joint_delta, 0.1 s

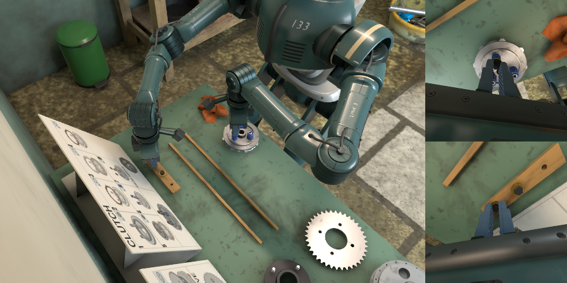R joints 75 4 -70 55 -114 96 -103, 570 -25 29, 1 0 -100, 49 87 0, 11. L joints 83 29 -85 124 -95 94 55, 330 63 68, 1 -1 -100, -63 -78 0, 11. Torso joints 312. Base. Camera 788 506 889, -37 -45 -81, -77 64 0

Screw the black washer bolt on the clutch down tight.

R498499499497499498499489 L508500493499502495190489 B500500500
